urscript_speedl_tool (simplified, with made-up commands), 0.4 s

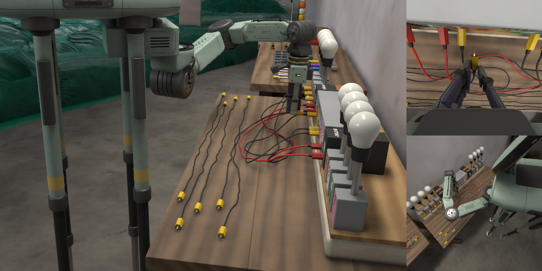R 303 474 1448, -1 100 0, -11 0 -99, 14. Base. Camera 588, 1 37 93, 100 -2 0

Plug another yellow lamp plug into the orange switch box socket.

speedl(in_tool([0.032, 0.016, 0.026, 0.01, -0.01, 0.11]), a=5)
rq_move(254)
set_base([0.000, 0.000, 0.000])
